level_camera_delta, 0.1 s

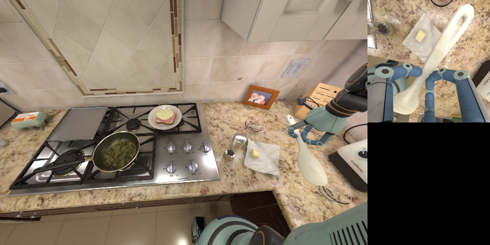R 458 409 262, -1 100 -1, 98 1 -22, 10, tips 0 -23 133, 5 6 132, -5 6 133. Base. Head 5 50. Camera 635, 0 77 64, 100 0 0

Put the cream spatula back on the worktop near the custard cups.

R508504506500500500499t500520488i480485478m521485477 B500500500 E499500
